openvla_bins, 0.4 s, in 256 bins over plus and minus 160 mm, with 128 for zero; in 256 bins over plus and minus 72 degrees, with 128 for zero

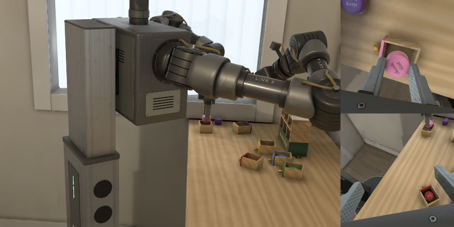R 277 -87 1417, -51 37 78, 79 -16 59, 110. L 164 5 1906, -5 92 39, 3 39 -92, 35. Base. Camera 693, 4 -95 -32

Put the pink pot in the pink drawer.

128 128 128 128 128 128 255 127 144 134 127 128 128 58 128 128 128
